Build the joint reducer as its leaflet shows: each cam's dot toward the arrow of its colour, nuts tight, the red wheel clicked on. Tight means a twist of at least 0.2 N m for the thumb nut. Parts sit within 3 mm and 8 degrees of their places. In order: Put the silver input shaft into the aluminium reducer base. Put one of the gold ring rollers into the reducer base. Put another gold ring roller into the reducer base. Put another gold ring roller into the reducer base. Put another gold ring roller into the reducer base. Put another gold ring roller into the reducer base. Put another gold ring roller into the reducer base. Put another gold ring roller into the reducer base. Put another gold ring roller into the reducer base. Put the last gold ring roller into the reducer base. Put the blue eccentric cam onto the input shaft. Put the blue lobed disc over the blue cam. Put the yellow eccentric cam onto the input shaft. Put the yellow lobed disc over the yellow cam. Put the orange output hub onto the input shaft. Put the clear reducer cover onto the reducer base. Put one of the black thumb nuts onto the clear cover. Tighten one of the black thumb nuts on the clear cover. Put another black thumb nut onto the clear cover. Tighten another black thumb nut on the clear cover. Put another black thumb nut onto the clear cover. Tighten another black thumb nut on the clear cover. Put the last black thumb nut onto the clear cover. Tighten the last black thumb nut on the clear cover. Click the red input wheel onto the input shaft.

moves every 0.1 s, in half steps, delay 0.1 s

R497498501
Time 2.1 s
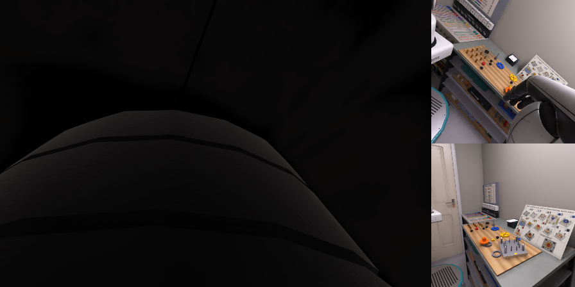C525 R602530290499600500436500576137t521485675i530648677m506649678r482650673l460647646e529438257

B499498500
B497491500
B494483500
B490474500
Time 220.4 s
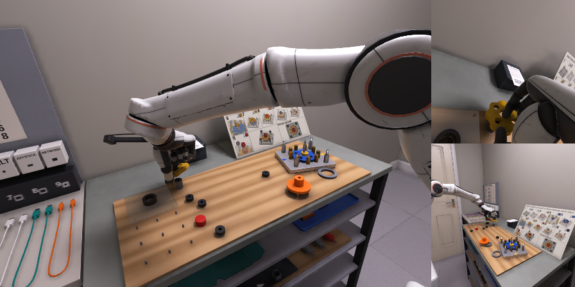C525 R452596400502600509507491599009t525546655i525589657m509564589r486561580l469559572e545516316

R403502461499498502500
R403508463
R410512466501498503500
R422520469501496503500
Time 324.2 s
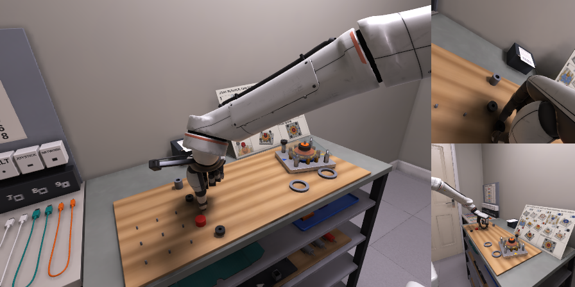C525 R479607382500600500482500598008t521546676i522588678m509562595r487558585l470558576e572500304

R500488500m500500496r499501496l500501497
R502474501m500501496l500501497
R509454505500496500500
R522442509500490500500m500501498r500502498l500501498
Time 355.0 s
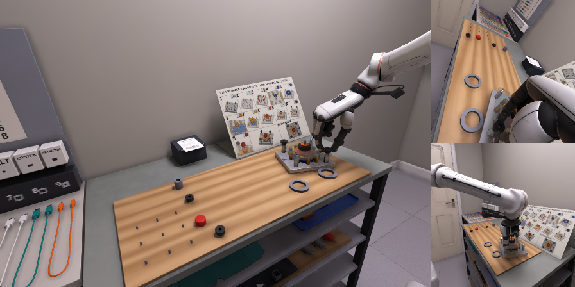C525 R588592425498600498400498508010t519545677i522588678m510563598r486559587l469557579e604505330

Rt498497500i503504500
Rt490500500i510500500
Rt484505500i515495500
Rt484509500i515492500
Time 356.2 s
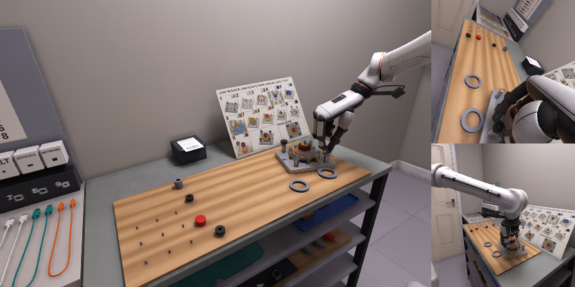C525 R589592425498600498400498508000t506552677i536581678m510563598r486559587l469557579e604505330

Rt512504499i493497498
Rt513505498i493496498
R501500498t512506498i493495498
Rt511508498i494493498
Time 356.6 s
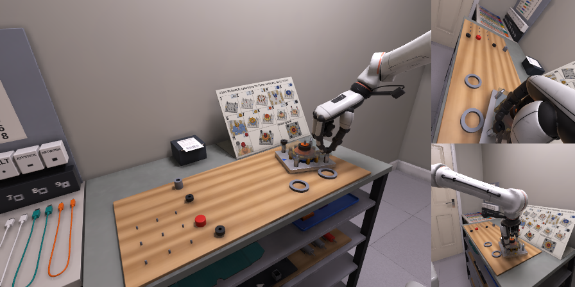C525 R588592425498600498400498508007t514547677i528586678m510563598r486559587l469557579e604505330

hold
Rt504498500i497502500
Rt502496499i499505499
Rt500496499i501505499
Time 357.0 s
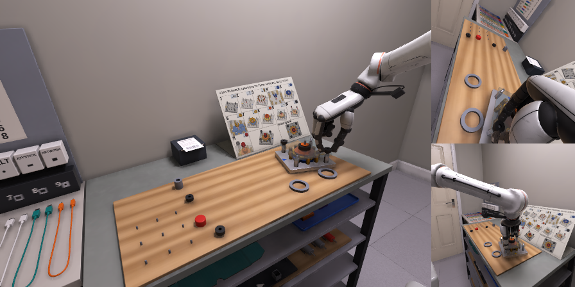C525 R589592425498600498400498508010t521545677i522589678m510563598r486559587l469557579e604505330

Rt493498500i507502500
Rt486503500i513497500
Rt483508500i516493500
Rt488509500i512491500
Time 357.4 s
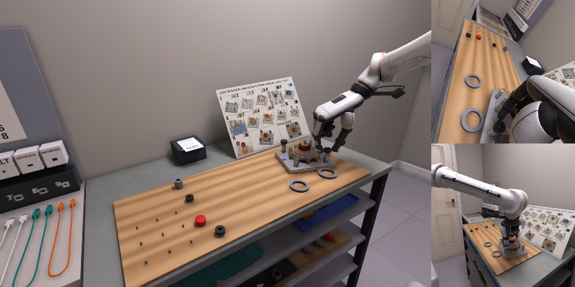C525 R589593425498600498400498508012t511543677i532590678m510563598r486559587l469557579e604505330

Rt496509500i504492500
Rt504509500i497491499
Rt507510499i494490498
Rt508506499i496494498
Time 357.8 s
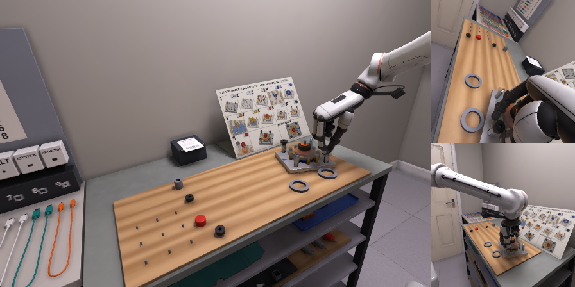C525 R589593425498600498400498508000t505553677i538581678m510563598r486559587l469557579e604505330

Rt508505499i496495498
Rt509504499i496496498
Rt510503499i494496498
Rt511504499i493496498
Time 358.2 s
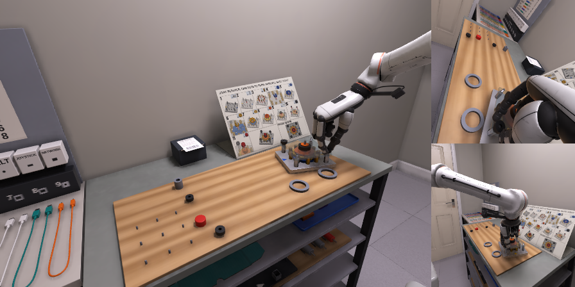C525 R589593425498600498400498508000t507552677i536582678m510563598r486559587l469557579e604505330

Rt512504498i492496497
Rt513506498i493495497
Rt512507497i494493497
Ri496492498
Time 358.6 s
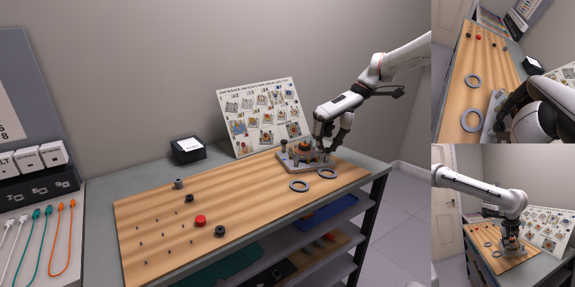C525 R589593425498600498400498508008t516547677i526587678m510563598r486559587l469557579e604505330

Rt504499500i497501500
Rt502496500i499504500
Rt501495500i500505500
Rt496497500i504503500
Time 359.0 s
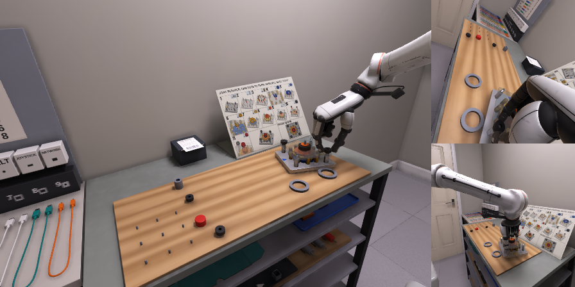C525 R589593425498600498400498508012t521544677i522590678m510563598r486559587l469557579e604505330

Rt489501500i511499500
Rt483506500i515494500
Rt484509500i514492500
Rt492509500i507492500
